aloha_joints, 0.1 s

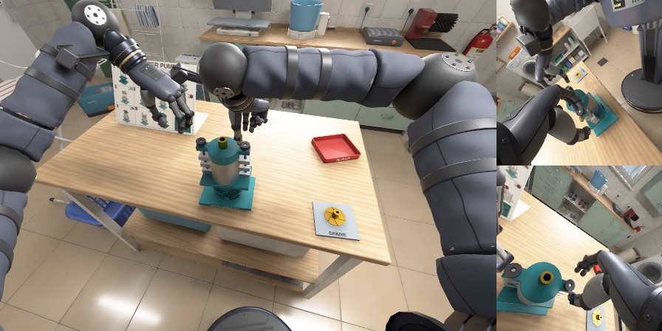R joints 103 19 -88 104 68 -106 108, 525 -41 272, 0 0 -100, 88 -48 0, 41, tips 15 18 124, 24 74 125, 6 75 125, -10 40 66, -22 39 59. L joints 83 29 -53 71 109 -106 -63, 545 135 300, 0 -1 -100, 40 92 -1, 42, tips 15 -18 124, 24 -74 125, 6 -75 125, -10 -40 66, -22 -39 59. Torso joints 756. Base. Head -6 48. Camera 129 -8 586, 67 -7 -74, -11 -99 0
[1.444, 0.503, -0.928, 1.248, 1.910, -1.843, -1.093, 0.43, 0.015, -0.018, 0.124, 0.024, -0.074, 0.125, 0.006, -0.075, 0.125, -0.010, -0.040, 0.066, -0.022, -0.039, 0.059, 1.792, 0.330, -1.537, 1.807, 1.189, -1.856, 1.876, 0.43, 0.015, 0.018, 0.124, 0.024, 0.074, 0.125, 0.006, 0.075, 0.125, -0.010, 0.040, 0.066, -0.022, 0.039, 0.059, 0.756, 0.000, 0.000, 0.000, -0.110, 0.832]

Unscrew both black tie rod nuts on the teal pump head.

[1.567, 0.384, -1.151, 1.048, 2.047, -1.923, -1.434, 0.40, 0.016, -0.023, 0.123, 0.023, -0.071, 0.125, 0.006, -0.072, 0.124, -0.010, -0.040, 0.066, -0.021, -0.039, 0.059, 1.790, 0.331, -1.534, 1.809, 1.187, -1.855, 1.873, 0.40, 0.016, 0.022, 0.123, 0.023, 0.071, 0.125, 0.006, 0.071, 0.124, -0.010, 0.041, 0.066, -0.021, 0.039, 0.059, 0.756, 0.000, 0.000, 0.000, -0.110, 0.832]
